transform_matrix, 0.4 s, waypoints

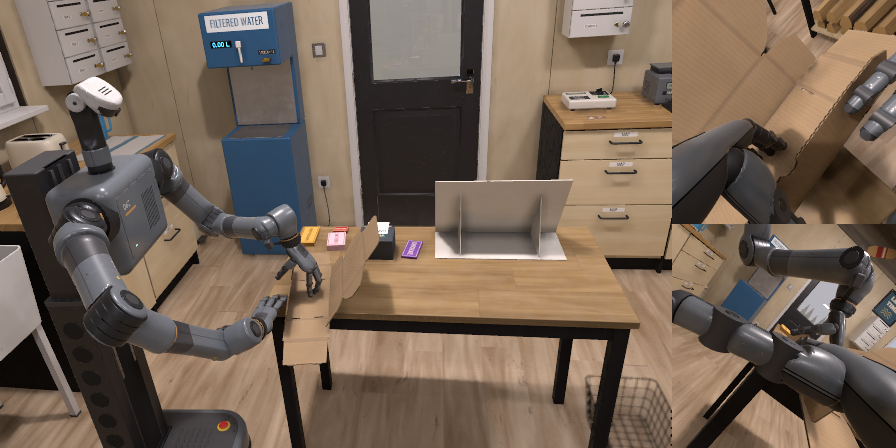R 425 -43 803, 6 42 -90, 9 90 43, 96, tips 124 2 32, 33 143 96, 6 152 101, -22 145 96. L 480 143 841, -37 8 -92, -91 18 38, 96, tips 17 13 122, 29 -102 125, 6 -107 124, -18 -107 121. Base. Camera 806 -1220 1725, -12 89 -44, 99 9 -8
right matrix: -0.994 0.085 0.065 0.425 0.105 0.899 0.425 -0.043 -0.022 0.429 -0.903 0.803; gripper: 0.096; thumb: 0.124 0.002 0.032; index: 0.033 0.143 0.096; middle: 0.006 0.152 0.101; ring: -0.022 0.145 0.096
left matrix: -0.199 -0.906 -0.374 0.480 -0.980 0.180 0.084 0.143 -0.008 0.383 -0.924 0.841; gripper: 0.096; thumb: 0.017 0.013 0.122; index: 0.029 -0.102 0.125; middle: 0.006 -0.107 0.124; ring: -0.018 -0.107 0.121
base: 0.000 0.000 0.000

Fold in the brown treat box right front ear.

right matrix: -0.994 0.095 0.061 0.397 0.111 0.901 0.420 -0.048 -0.015 0.424 -0.905 0.799; thumb: 0.124 0.001 0.032; middle: 0.006 0.153 0.101; ring: -0.022 0.144 0.098
left matrix: -0.198 -0.875 -0.443 0.474 -0.980 0.178 0.089 0.145 0.001 0.451 -0.892 0.823; index: 0.029 -0.106 0.123; middle: 0.006 -0.117 0.124
